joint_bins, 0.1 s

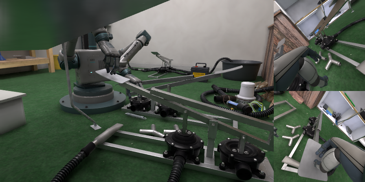R joints 146 -7 -2 62 33 -66 -6, 660 -131 367, -13 -12 -98, 92 36 -16, 15, tips 15 33 122, 23 63 123, 6 62 123, -9 31 79, -18 32 71. L joints 130 23 48 114 43 77 -82, 565 58 193, 21 -2 -98, -91 -37 -19, 60, tips 15 -10 122, 24 -85 123, 6 -85 123, -9 -31 79, -18 -32 70. Torso joints 11. Camera 1438 -479 495, -82 51 -26, 53 85 0

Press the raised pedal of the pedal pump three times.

130 128 128 136 126 136 123 41 128 128 128 128 128 128 128 128 128 128 128 128 128 128 128 128 128 128 128 128 128 128 166 128 128 128 128 128 128 128 128 128 128 128 128 128 128 128 128
